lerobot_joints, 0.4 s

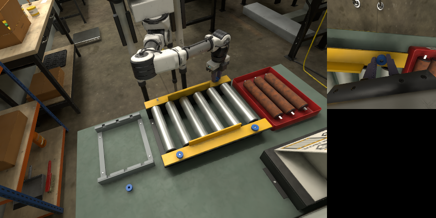R joints 28 101 -87 136 101 -84 89, 492 216 114, -1 0 -100, -31 95 0, 26. Torso joints 615. Base. Camera 1137 -170 768, -65 8 -76, 28 95 -15
{"j1.pos": 28.3, "j2.pos": 101.5, "j3.pos": -87.0, "j4.pos": 135.6, "j5.pos": 100.8, "j6.pos": -84.0, "j7.pos": 88.7, "grip.pos": 24, "t1.pos": 615.1, "forward.pos": 0.0, "left.pos": 0.0, "turn_left.pos": 0.0}

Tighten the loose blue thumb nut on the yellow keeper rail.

{"j1.pos": 28.5, "j2.pos": 106.3, "j3.pos": -89.1, "j4.pos": 135.4, "j5.pos": 102.7, "j6.pos": -79.0, "j7.pos": 143.8, "grip.pos": 37, "t1.pos": 614.8, "forward.pos": 0.0, "left.pos": 0.0, "turn_left.pos": 0.0}
